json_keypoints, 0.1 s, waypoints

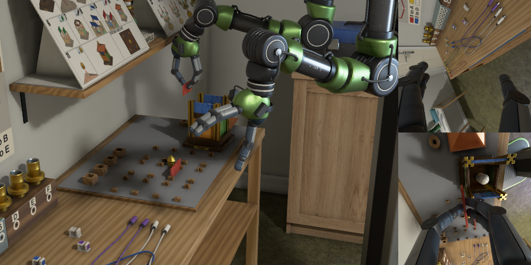R 520 -218 218, -4 8 -100, -92 38 7, 0, tips 0 -8 145, 12 8 147, -12 9 146. L 462 421 271, 64 28 -71, -65 -29 -70, 126, tips 0 75 145, 12 -74 147, -12 -74 147. Base. Camera 544 1637 790, -3 -93 -37, -100 3 0
{"right": {"points": [525.0, -226.8, 338.0, 529.5, -221.4, 217.8, 511.0, -213.8, 219.1], "thumb": [0.0, -8.4, 145.4], "index": [11.5, 7.7, 147.1], "middle": [-11.5, 8.5, 146.3]}, "left": {"points": [384.4, 386.8, 356.3, 414.5, 399.7, 219.7, 509.1, 442.2, 322.6], "thumb": [0.0, 75.2, 145.4], "index": [11.5, -74.1, 146.5], "middle": [-11.5, -74.1, 146.5]}, "base": [0.0, 0.0, 0.000]}

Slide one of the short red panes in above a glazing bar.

{"right": {"points": [524.4, -229.1, 337.7, 529.0, -223.5, 217.5, 510.5, -215.9, 218.9], "thumb": [0.0, -0.3, 141.6], "index": [11.5, 0.0, 144.0], "middle": [-11.5, 1.7, 143.3]}, "left": {"points": [384.1, 384.2, 357.5, 413.7, 397.8, 220.9, 508.6, 439.7, 323.7]}, "base": [-0.4, -1.0, 0.000]}
